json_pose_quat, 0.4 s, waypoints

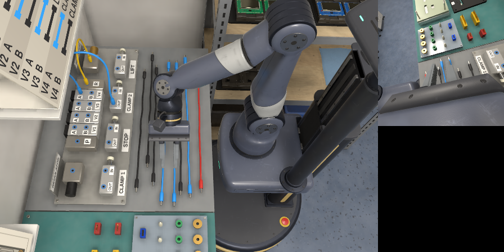R 346 165 155, -1 70 -72, 100 1 0, 23. Base. Camera 327 546 1073, -4 -48 -88, -100 0 4
{"arm": {"position": [0.346, 0.165, 0.155], "rotation": [0.266, -0.650, -0.660, -0.266], "gripper": 0.023}, "base": [0.000, 0.000, 0.000]}

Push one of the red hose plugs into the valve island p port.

{"arm": {"position": [0.343, 0.171, 0.155], "rotation": [0.281, -0.649, -0.649, -0.282]}}
